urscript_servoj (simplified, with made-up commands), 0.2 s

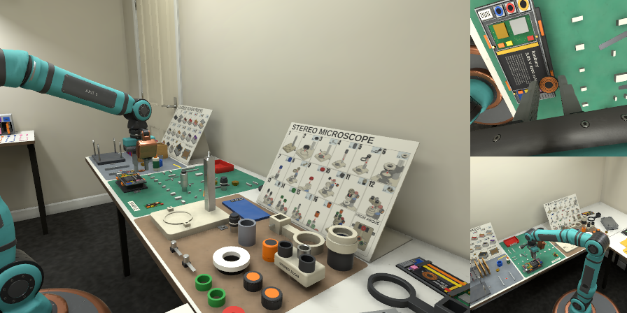R joints 23 -10 121 0 69 110, 492 -185 857, 0 0 -100, 73 -68 0, 29. Base. Camera -507 -795 1182, 94 22 -24, 23 -97 0
servoj([0.4055, -0.1783, 2.1106, -0.0013, 1.2120, 1.9144])
rq_move(188)
set_base([0.000, 0.000, 0.0000])

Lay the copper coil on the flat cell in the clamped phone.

servoj([0.3748, -0.1951, 2.1389, 0.0051, 1.2030, 1.9423])
rq_move(192)
set_base([0.000, 0.000, 0.0004])
